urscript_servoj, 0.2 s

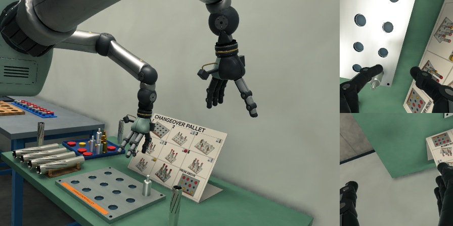R joints 144 64 -133 105 -74 10 37, 563 -425 425, 35 0 -94, 1 100 0, 126, tips 0 -75 145, 23 74 147, 0 74 147, -23 74 147. L joints 92 4 -113 83 -69 6 14, 513 -8 152, -3 2 -100, 91 42 -2, 45, tips 0 32 145, 23 -102 130, 0 -30 146, -23 -102 130. Torso joints 873. Base. Camera -30 -970 524, 56 81 -18, 83 -55 12
servoj([2.5099, 1.1172, -2.3262, 1.8259, -1.2940, 0.1798, 0.6463]) # right
rq_move(0) # right
set_thumb([0.000, -0.075, 0.145]) # right
set_index([0.023, 0.074, 0.147]) # right
set_middle([0.000, 0.074, 0.147]) # right
set_ring([-0.023, 0.074, 0.147]) # right
servoj([1.6082, 0.0734, -1.9730, 1.4407, -1.2005, 0.1080, 0.2361]) # left
rq_move(165) # left
set_thumb([0.000, 0.032, 0.145]) # left
set_index([0.023, -0.102, 0.130]) # left
set_middle([0.000, -0.030, 0.146]) # left
set_ring([-0.023, -0.102, 0.130]) # left
set_torso([0.873])
set_base([0.000, 0.000, 0.0000])

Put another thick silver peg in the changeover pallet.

servoj([2.5111, 1.1159, -2.3256, 1.8244, -1.2955, 0.1812, 0.6459]) # right
servoj([1.6517, 0.2033, -1.9880, 1.5464, -1.1980, 0.1140, 0.2033]) # left
rq_move(164) # left
set_thumb([0.000, 0.033, 0.145]) # left
set_index([0.023, -0.102, 0.129]) # left
set_middle([0.000, -0.031, 0.146]) # left
set_ring([-0.023, -0.102, 0.129]) # left
set_torso([0.872])
set_base([0.000, 0.000, 0.0003])
